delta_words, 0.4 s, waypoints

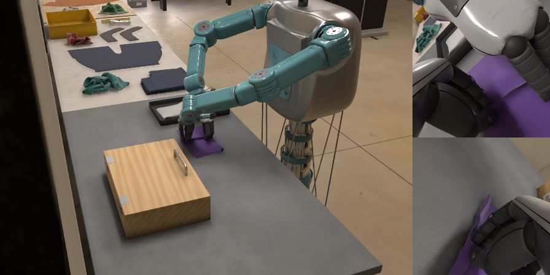R 1 873 1589, 0 100 -1, 35 -1 -94, 5, tips 16 41 121, 21 59 123, 4 62 123. L -78 872 1558, 0 100 1, 35 1 -94, 5, tips 16 -40 121, 21 -58 123, 5 -62 123. Base. Camera 1736, 0 48 87, 100 0 0

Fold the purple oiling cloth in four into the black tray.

R right 0 close 5t501506498i499494499m500496500 L down 1 near 1 tipaway 0 close 5t500496499i500504499m500503500
